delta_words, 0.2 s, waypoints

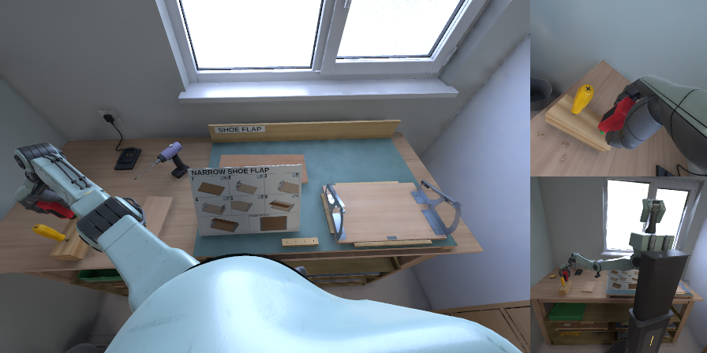R -738 628 344, 0 100 0, -100 0 -6, 55, tips 19 19 149, 31 93 150, 8 93 150, -13 48 80. Base. Head -20 52. Camera 799, 0 79 61, 100 0 0

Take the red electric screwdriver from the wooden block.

R down 3 tipaway 0 open 1t500500500i501500500m500500500r500500499 B500500500 E500500
